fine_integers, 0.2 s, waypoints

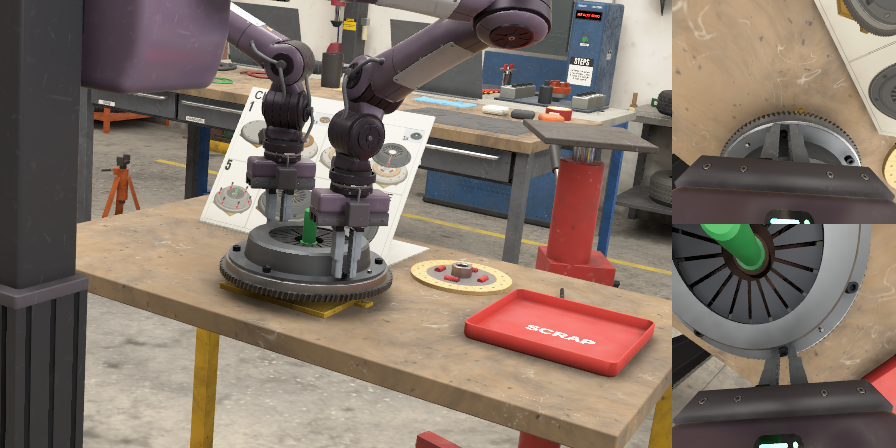R 351 -202 872, 0 0 -100, 77 -64 0, 12. L 472 10 871, 0 1 -100, 77 -64 0, 12. Base. Camera -870 -909 1296, 83 50 -24, 53 -84 9
35134,-20157,87189,28454,13263,18,1181,47200,993,87150,-28429,-13259,-48,1184,0,0,0

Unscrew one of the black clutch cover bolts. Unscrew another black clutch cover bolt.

35370,-20248,87117,24462,19700,27,29,46999,972,87184,-24419,-19736,-2,0,6,2,1
